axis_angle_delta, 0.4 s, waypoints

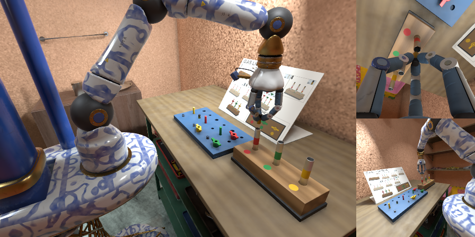R 522 -164 186, -1 1 -100, 100 1 -1, 7, tips 0 -12 146, 10 6 145, -9 5 145. Base. Camera 102 -544 456, 33 83 -45, 92 -40 -6

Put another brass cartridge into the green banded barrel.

position: 0.3 -7.5 0.3; rotation: -0.91 -0.38 -0.18 0.3; gripper: 0.0; thumb: 0.0 0.9 -0.4; index: -1.1 -0.9 -0.8; middle: 1.0 -0.5 -0.6
base: 0.0 0.0 0.0
